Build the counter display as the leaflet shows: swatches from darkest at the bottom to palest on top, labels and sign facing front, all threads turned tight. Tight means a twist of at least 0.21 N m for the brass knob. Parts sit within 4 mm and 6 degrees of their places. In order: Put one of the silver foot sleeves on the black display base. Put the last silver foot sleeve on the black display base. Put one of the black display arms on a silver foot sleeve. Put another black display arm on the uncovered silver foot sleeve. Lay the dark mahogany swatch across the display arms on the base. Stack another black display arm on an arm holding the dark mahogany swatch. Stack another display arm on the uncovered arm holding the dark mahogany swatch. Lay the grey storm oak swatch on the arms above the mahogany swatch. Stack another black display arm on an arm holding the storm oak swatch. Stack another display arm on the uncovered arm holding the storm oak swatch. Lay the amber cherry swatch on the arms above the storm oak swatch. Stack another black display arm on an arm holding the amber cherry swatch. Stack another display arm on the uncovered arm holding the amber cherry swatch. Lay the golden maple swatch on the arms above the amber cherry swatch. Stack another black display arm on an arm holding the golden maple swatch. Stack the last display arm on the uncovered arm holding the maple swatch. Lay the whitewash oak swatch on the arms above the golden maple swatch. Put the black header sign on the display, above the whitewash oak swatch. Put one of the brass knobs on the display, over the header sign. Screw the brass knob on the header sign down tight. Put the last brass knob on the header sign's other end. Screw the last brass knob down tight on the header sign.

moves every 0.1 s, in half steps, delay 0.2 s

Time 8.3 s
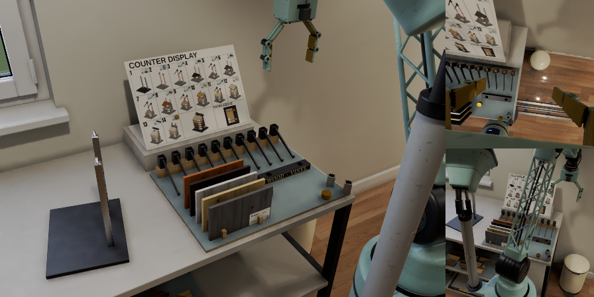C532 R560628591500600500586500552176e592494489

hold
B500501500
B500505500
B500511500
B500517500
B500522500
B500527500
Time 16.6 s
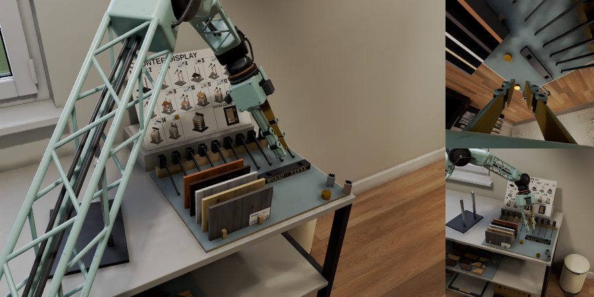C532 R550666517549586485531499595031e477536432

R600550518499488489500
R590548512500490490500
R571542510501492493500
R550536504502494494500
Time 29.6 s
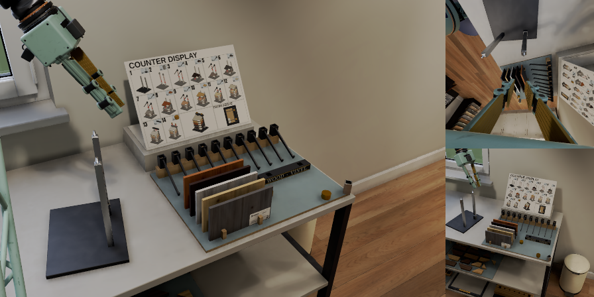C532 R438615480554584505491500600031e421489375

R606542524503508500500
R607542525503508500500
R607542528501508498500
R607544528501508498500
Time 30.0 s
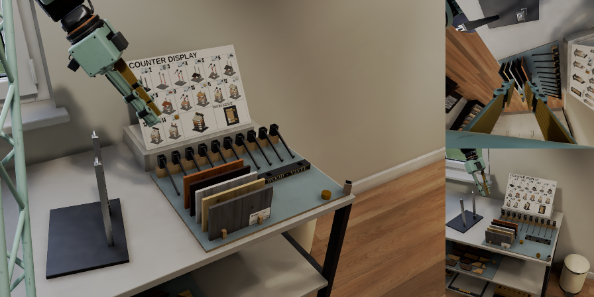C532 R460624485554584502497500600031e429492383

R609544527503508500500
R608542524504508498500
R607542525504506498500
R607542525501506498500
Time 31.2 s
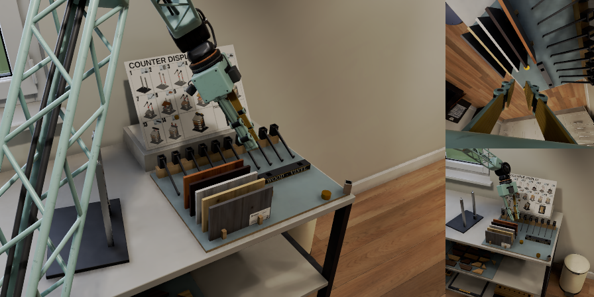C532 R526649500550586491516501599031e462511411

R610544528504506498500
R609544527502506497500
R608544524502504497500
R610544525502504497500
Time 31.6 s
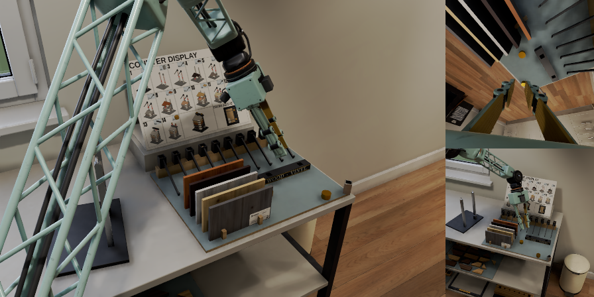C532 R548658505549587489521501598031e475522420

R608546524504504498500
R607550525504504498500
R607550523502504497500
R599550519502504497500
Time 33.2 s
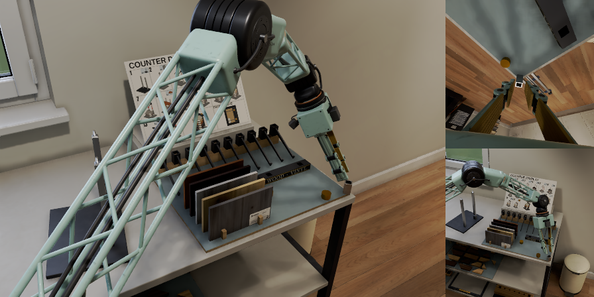C532 R597684513548587486530500596031e507556434

R517530495
R512520494
R507508498
hold
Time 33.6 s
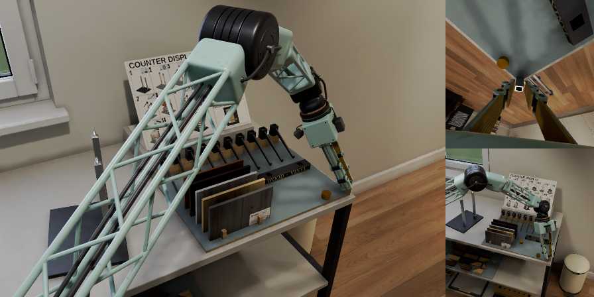C532 R602692512547587485530500595031e510561435

hold
R498500499500500500478
hold
hold
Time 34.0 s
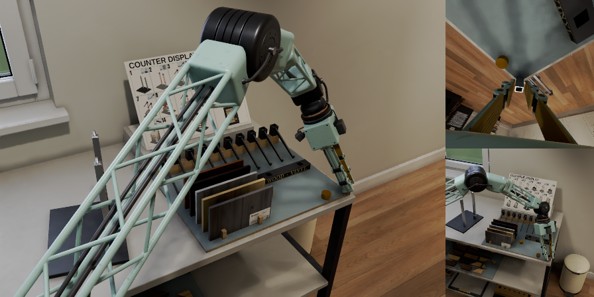C532 R602693512548587486530500596031e511561435

hold
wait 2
R500484500
R496466499
R475448490500498500500
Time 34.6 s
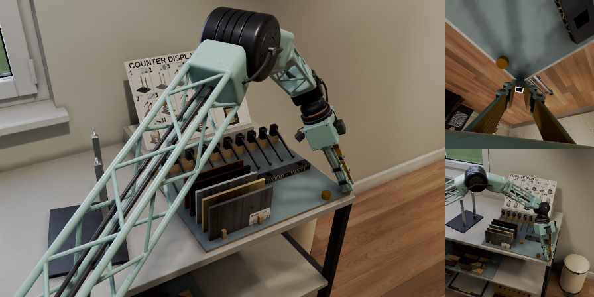C532 R602693512548587485530500596022e511561435

R452444480500496500500
R428442472500494500500
R413444465499494502500
R403448462496494502500
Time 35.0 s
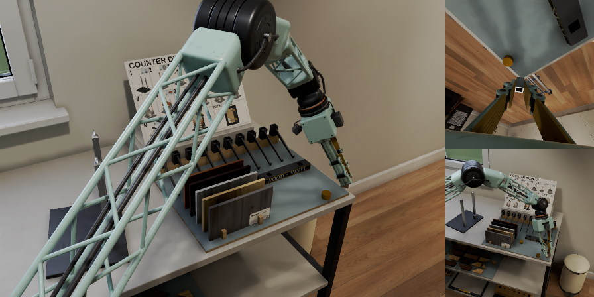C532 R598684510549586487528499596022e506552432

R401452461495494503500
R403456462496494505500
R404458460496494505500
R401458461496492505500
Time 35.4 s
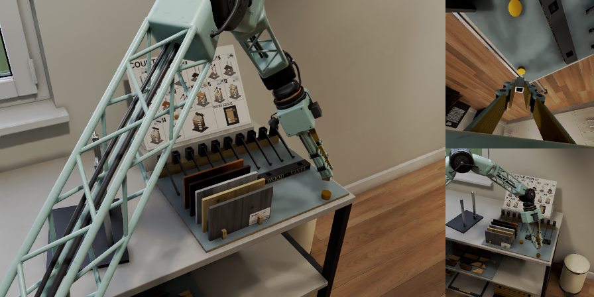C532 R578673503551586491521498598022e493533423

R400458462496492505500
R400458460496492505500
R401460461496492505500
R401460461496492502500
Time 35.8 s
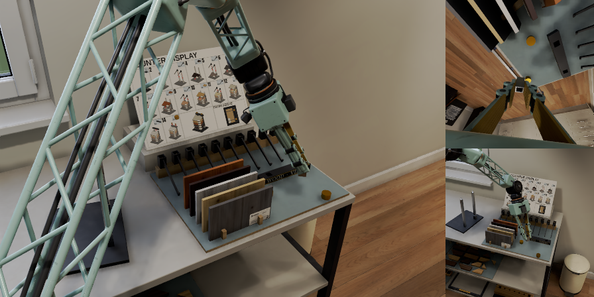C532 R558665495551586494514498599022e480519414

R400458462496490502500
R401460461495490503500
R401460461496490505500
R401460461496492505500
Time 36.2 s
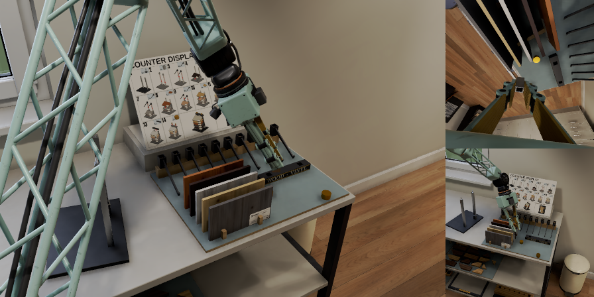C532 R537656487552586498506498600022e467507403

R400458460498492503500
R400460462498490503500
R401460461496490505500
R401460461496490505500
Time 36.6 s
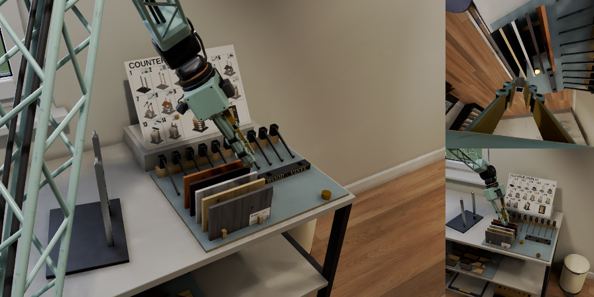C532 R517648479551586502498498600022e455497391

R401460461495490503500
R400460462496490502500
R399460464498490503500
R400460462496490505500
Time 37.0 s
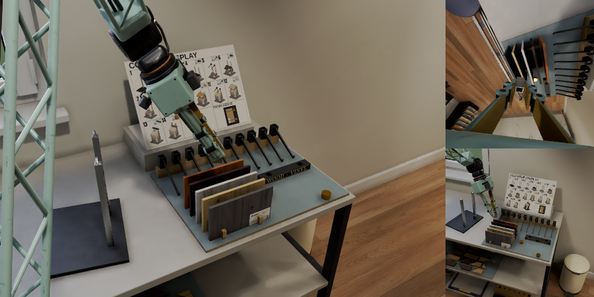C532 R496639471551586506490499599022e445489377

R400460462496492505500
R400460462496492505500
R400460462498492503500
R400460462498492503500
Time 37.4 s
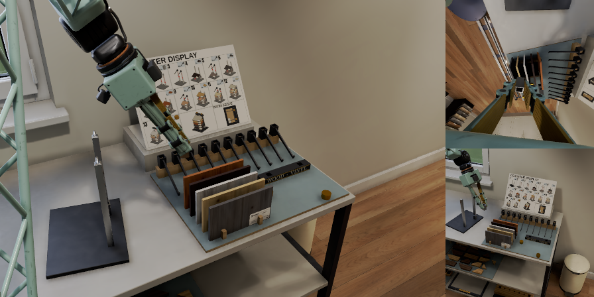C532 R475631463550586510482499598022e437483363

R398462461495492503500
R398464461495492503500
R399468464496492505500
R404476463498494503500
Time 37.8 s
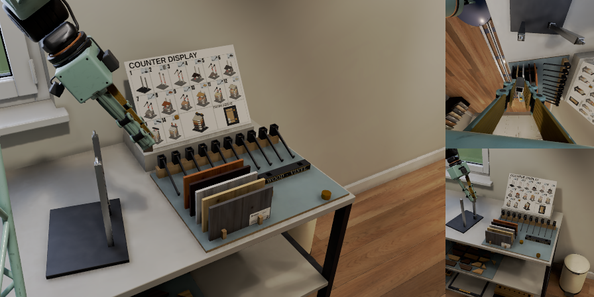C532 R455622455550586514475499597022e431480351

R413484468498496503500
R434502477496498505500
R455518486495498503500
R478524496
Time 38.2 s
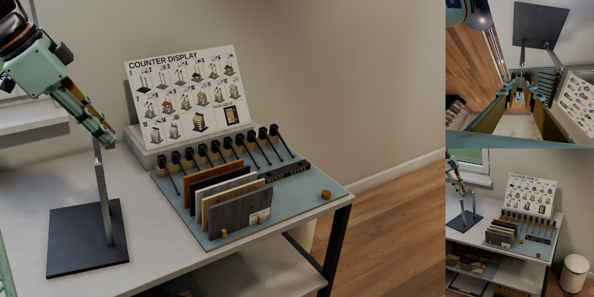C532 R435617448549586517470498595022e427478342

R490518500
R500510500
hold
hold
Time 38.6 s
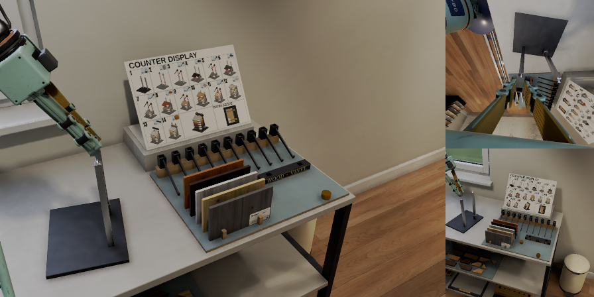C532 R429621446548586515469500595022e425479344

hold
hold
R502508501
R502518501
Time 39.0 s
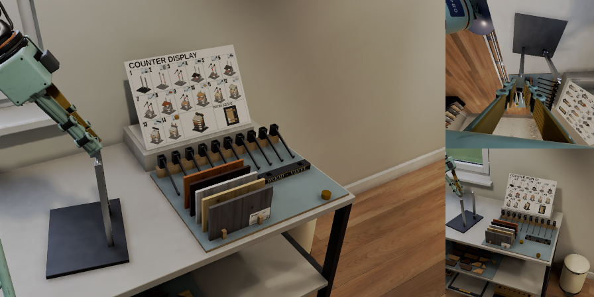C532 R429621446547587515469500595022e425479344

R500526503502500501500
R499526502
R500524500
R500526500
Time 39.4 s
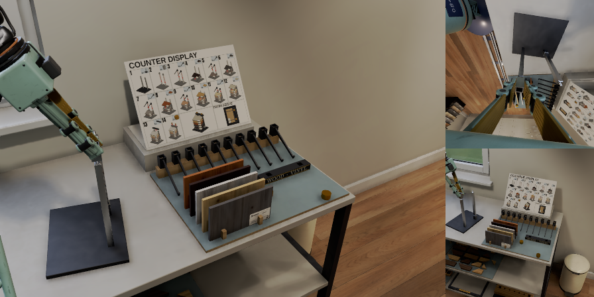C532 R429625446547587515470500595022e424479346

R500540500
R500556500
R499576502
R500588500
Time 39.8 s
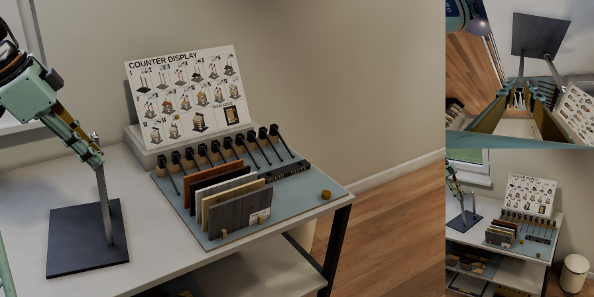C532 R430632446547587516470499595022e423480350

R500596500
R500596500
R500598500
R500598500
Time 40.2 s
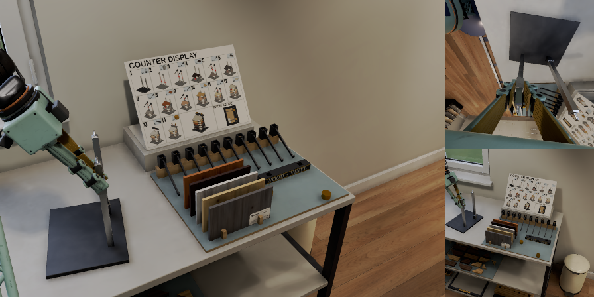C532 R430650446548586516469499595022e418485362

R500598500
R500598500
R500592500
R500584500
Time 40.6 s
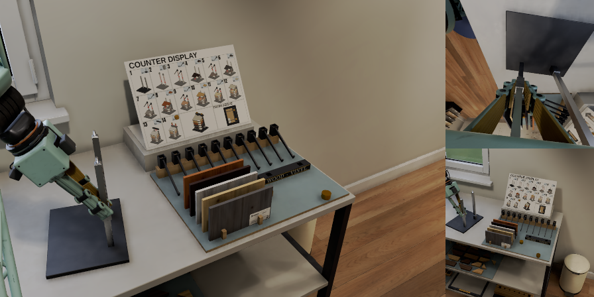C532 R430671447548586516470500595022e411493380

R500572500
R500554500
R500538500
R500524500
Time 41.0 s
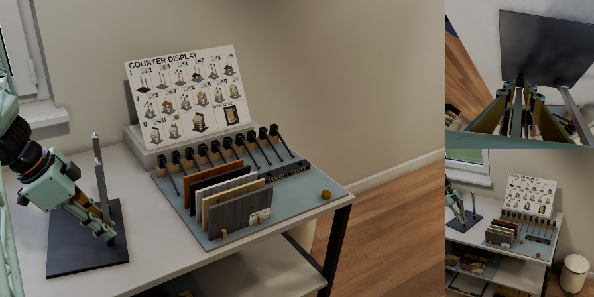C532 R429688446547587516469499595022e405503395

R500512500
hold
hold
R500500500500500500510
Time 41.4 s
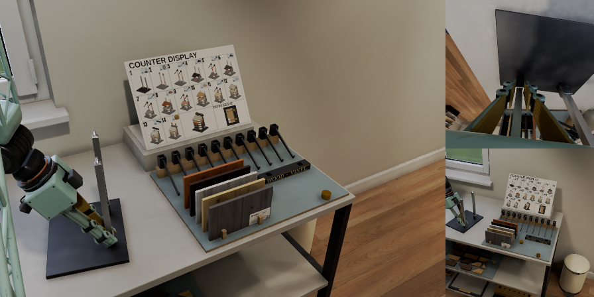C532 R430692446547587516469499595022e403506400

R500500500498500499508
hold
hold
R500500500
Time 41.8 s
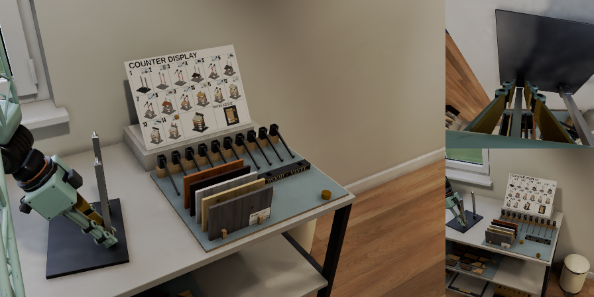C532 R430692447547587516469500595031e403506400

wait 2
R490484497
R478462493502500501500
R466434489503504505500
R461418485503510510500
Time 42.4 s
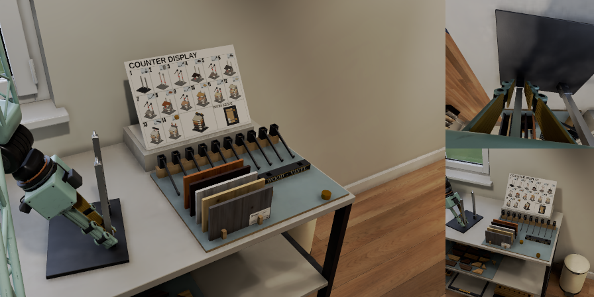C532 R429691446547587515469500595031e403506399

R455406483503516512500
R454400484503518515500
R459396488504520518500
R464394487504522521500
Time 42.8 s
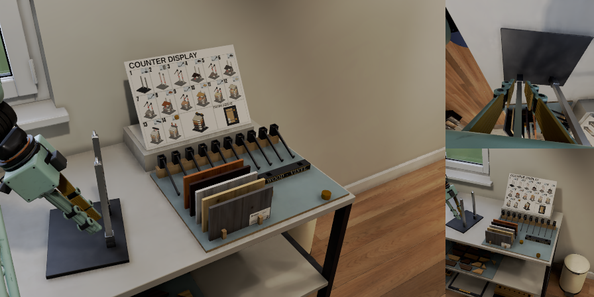C532 R421675443543589516475495597031e406495382

R472392491504522521500
R478390493504524521500
R490392503504524521500
R503400515506524522500
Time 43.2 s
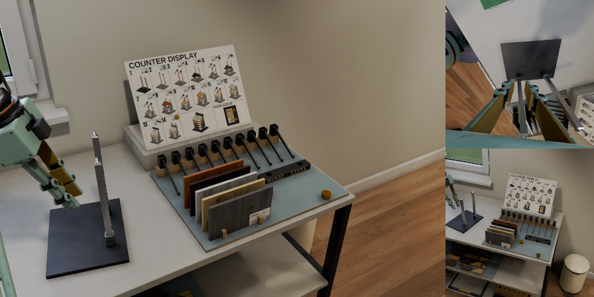C532 R413653441533593515490488599031e416484360

R523418538507524521500
R541438565507526521500
R552468586506526522500
R561488594508526522500
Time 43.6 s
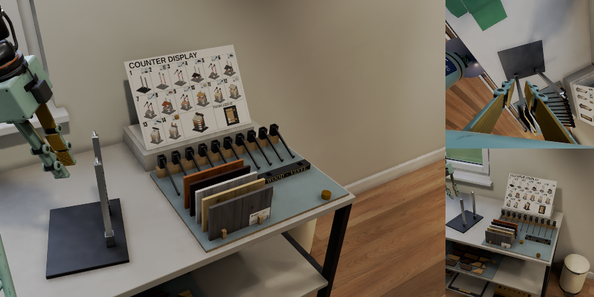C532 R413632444521597515509483598031e427478344

R563504598511528521500
R563510598511528521500
R563518598513528523500
R563524598514528521500
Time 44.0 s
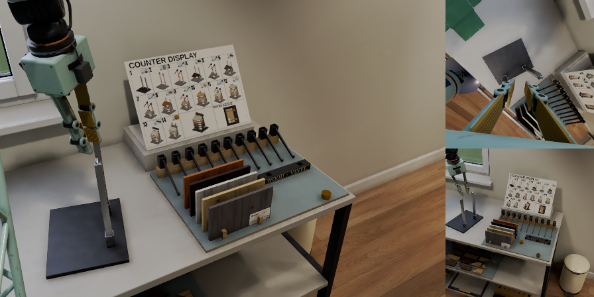C532 R425628462508598516530482594031e433480351

R562524596514528521500
R562526596514526521500
R563528595514526521500
R563532595514526521500
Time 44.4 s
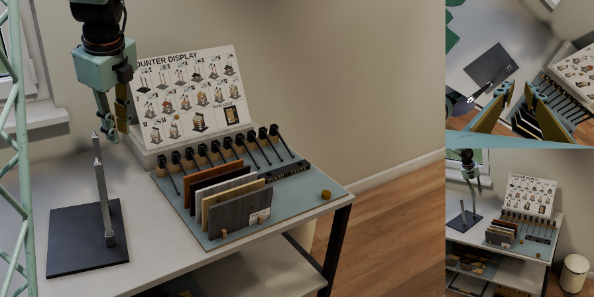C532 R437633481495597522551484584031e440484365

R561536594512526520500
R560540592512524520500
R556552587512524520500
R551564578512524517500
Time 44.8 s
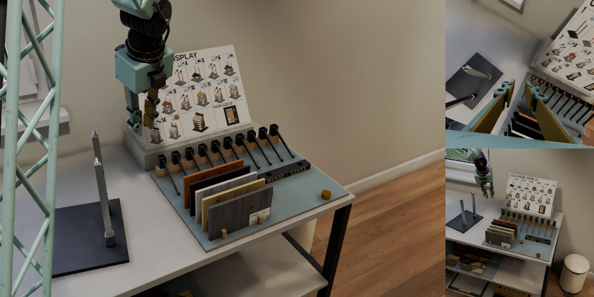C532 R450639500484594529568488573031e449491380

R535578556510522516500
R520590533512518514500
R505594517510516513500
R499592512510516510500
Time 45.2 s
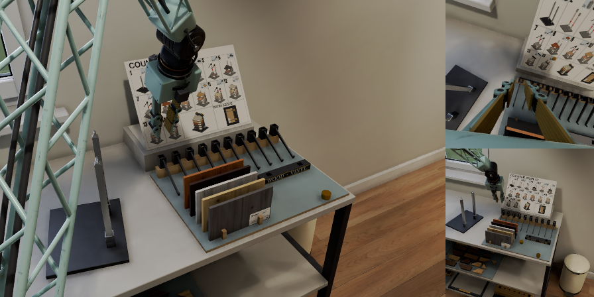C532 R460651516477590537579495561031e458500396

R495576513507512508500
R492556514505510507500
R491534511
R494518508
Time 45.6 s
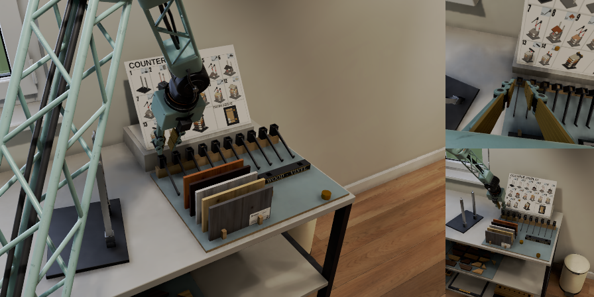C532 R460669519474586544585499553031e463508406

R499508504
hold
hold
hold
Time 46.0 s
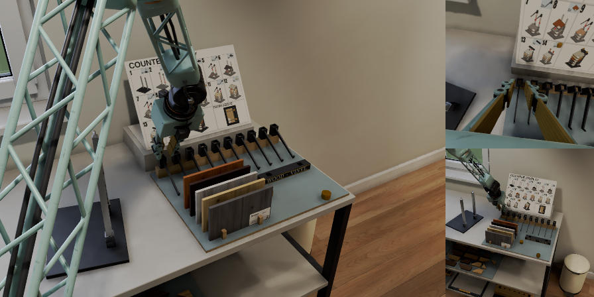C532 R459674521474585545586500551031e463511410

R495516506
R490532513
R487542520
R488536519
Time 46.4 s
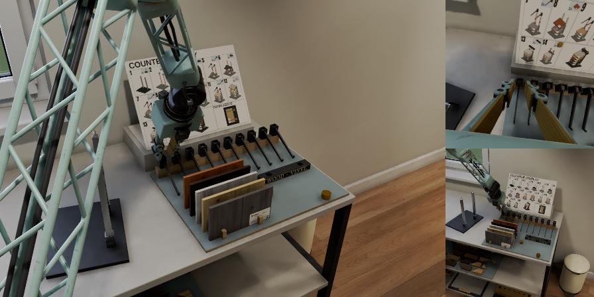C532 R459676522474585545586500551031e463511411

R490530515
R494522511
R496508505
hold
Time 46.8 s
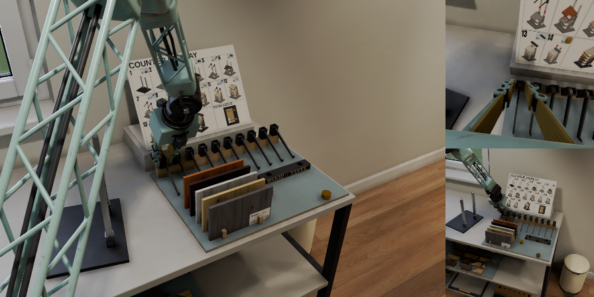C532 R456683526474585545586500551031e463517417

hold
R500500500500500500479
hold
hold
hold
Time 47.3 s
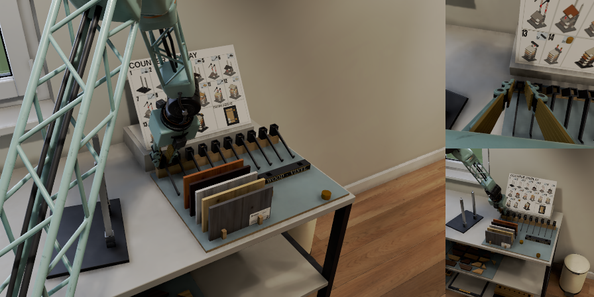C532 R456684526474585545586500551031e463518418

hold
hold
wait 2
R500480500
R500458500
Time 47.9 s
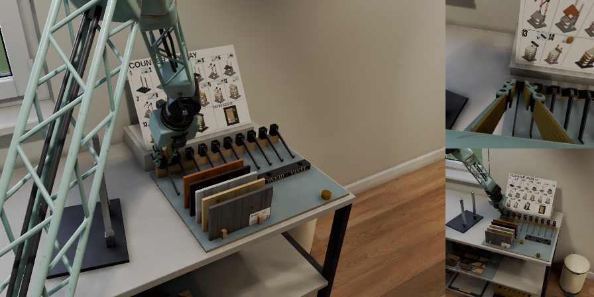C532 R456684526474585545586500551022e463518418

R500436500500502500500
R500426500499506504500
R498414499494516511500
R498406496490524515500
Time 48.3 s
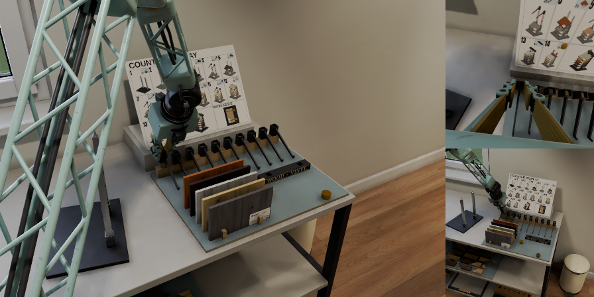C532 R456677526474585546587500550022e462514414

R497410495486528517500
R493416492484530518500
R490422490482530516500
R488428486482532514500
